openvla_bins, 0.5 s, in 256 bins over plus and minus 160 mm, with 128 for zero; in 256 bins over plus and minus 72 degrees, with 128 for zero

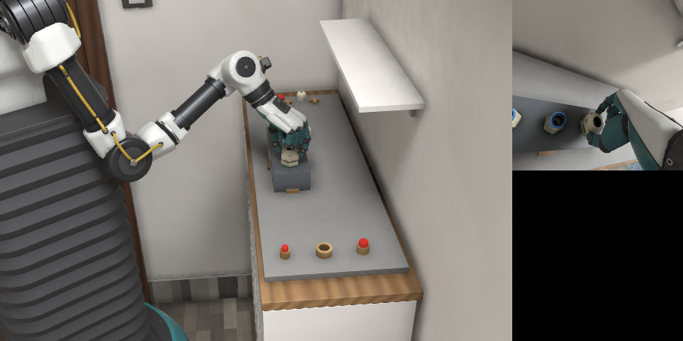R 77 -46 1356, 4 83 55, 93 17 -32, 21, tips 15 22 124, 16 73 125, 7 43 66, -9 40 59, -21 39 54. Base. Camera 796, -3 -84 -54

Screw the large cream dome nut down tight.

129 129 128 127 106 113 72 126 111 131 127 144 130 128 128 130 128 128 129 128 128 129 128 128 128
